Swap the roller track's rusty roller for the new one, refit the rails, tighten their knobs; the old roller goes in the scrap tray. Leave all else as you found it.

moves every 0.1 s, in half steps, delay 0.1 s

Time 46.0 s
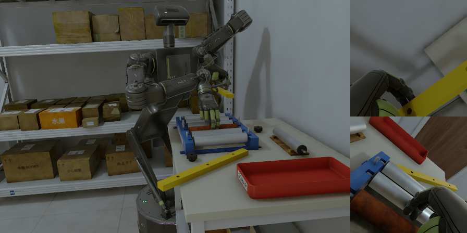C515 R534583504502599490511490401040t515518624i523575625m506572625r490540566l478539560e459547508 L555558582500600500400500491023t516472624i524435625m507434625r490457556l478458551e587473611

R499510502t500504500i500496500m500495500
Rt500503500i500496500m500501500 Lt502480495m500509496
Rt500498500i500496500
R499502502i500496500
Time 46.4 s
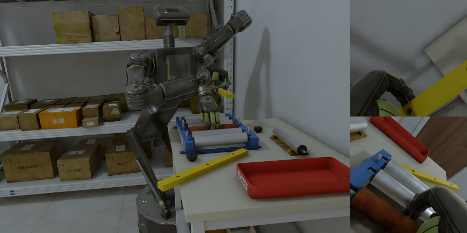C515 R534584504502599490511490401033t515521624i523570625m506569625r490540566l478539560e459548508 L555558582500600500400500491023t516473625i524435625m507435625r490457556l478458551e587473611

Ri500496500
Rt501513498i500496499m500496499r500501499l500500499
R499496502t502526493i499490497m500490497r500500498l501500497
R499486502t503536487i498485495m500485494r500500497
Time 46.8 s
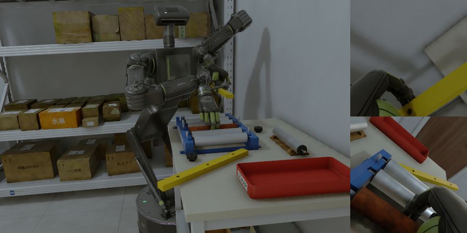C515 R534584504501599490511490401031t515523624i524569625m506569625r490540565l478539559e459548508 L555558582500600500400500491023t516473625i524435625m507435625r490457556l478458551e587473611

R499456502t503534488i498484495r500500497l501501497
R499426502i498483495m499483494r500500497l501501497e509454487
R493408496498502499500r500500497e502422479
R481406484497504501500r500500497l500500498e487404478
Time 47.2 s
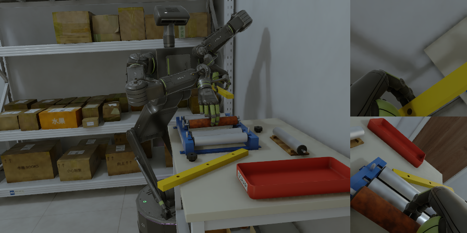C515 R534571503502599489511489401029t515524624i523568625m506568625r490540561l479540555e460539506 L555558582500600500400500491023t516473625i524435625m507435625r490457556l478458551e587473611

R456438458497508501500e451410482
R434476435497510501500t504534487r500501497l500500498e422440490
R422496423497512501500e416472498
R422498423496514500500e418490503
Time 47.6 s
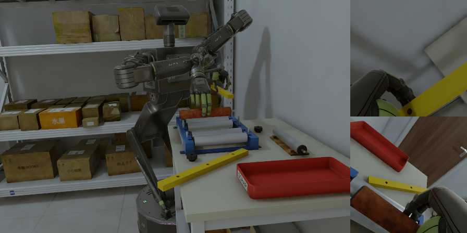C515 R522564490500599487504487401029t515524624i523568625m506568625r490541558l479540553e446525503 L555558582500600500400500491023t516473625i524435625m507435625r490457556l478458551e587473611

R424496424495514502500r499501499l500501499
R423494426495512502500
R423496426495512502500
R424496424496514500500t503534488m500483493r500501499l500501499
